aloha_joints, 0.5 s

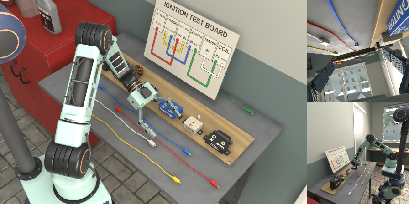R joints -43 47 -1 106 -52 78 -24, 435 68 68, 18 -88 -44, 98 20 0, 127. Torso joints 343. Base. Camera -77 -603 1123, 38 56 -74, 83 -55 0
[-0.744, 0.817, -0.024, 1.858, -0.902, 1.364, -0.415, 0.92, 0.343, 0.000, 0.000, 0.000]

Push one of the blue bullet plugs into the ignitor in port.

[-0.723, 0.828, -0.040, 1.882, -0.928, 1.324, -0.401, 0.32, 0.343, 0.000, 0.000, 0.000]
